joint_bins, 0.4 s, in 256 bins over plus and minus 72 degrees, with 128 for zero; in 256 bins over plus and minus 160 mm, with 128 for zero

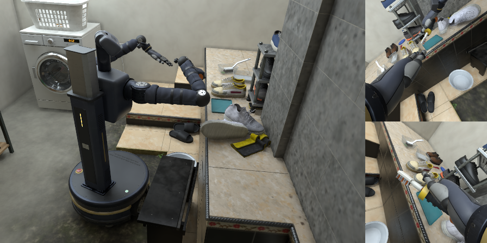R joints 87 74 -66 122 54 -92 65, 516 -380 833, 17 -11 -98, 89 -41 20, 0, tips 65 96 78, 21 44 89, 5 39 83, -11 37 78, -29 43 69. L joints 85 17 -58 80 97 -77 -11, 541 -56 856, -10 -17 -98, -26 96 -14, 30, tips 55 -104 75, 27 -143 97, 4 -153 102, -18 -145 98, -40 -123 85. Torso joints 401. Base. Camera -1074 -966 1564, 78 33 -53, 42 -90 6

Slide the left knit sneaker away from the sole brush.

128 128 128 128 128 128 128 0 128 128 128 128 128 128 128 128 128 128 128 128 128 128 128 128 128 128 128 128 128 128 78 128 128 128 128 128 128 128 128 128 128 128 128 128 128 128 128 140 128 131
